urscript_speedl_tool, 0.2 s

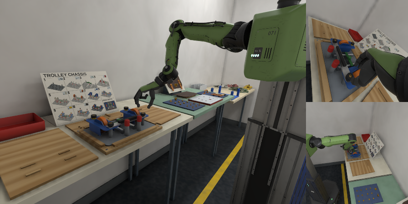R -35 250 853, -13 99 -1, -99 -13 -3, 38, tips 14 20 124, 24 73 125, 6 73 125, -10 40 66. Base. Camera 383, 2 26 97, 100 -6 0

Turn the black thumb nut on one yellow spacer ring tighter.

speedl(in_tool([0.000, 0.000, 0.000, 0.00, 0.00, 0.00]), a=5)
rq_move(153)
set_thumb([0.000, 0.000, 0.000])
set_index([0.000, 0.000, 0.000])
set_middle([0.000, 0.000, 0.000])
set_ring([0.000, 0.000, 0.000])
set_base([0.000, 0.000, 0.00])
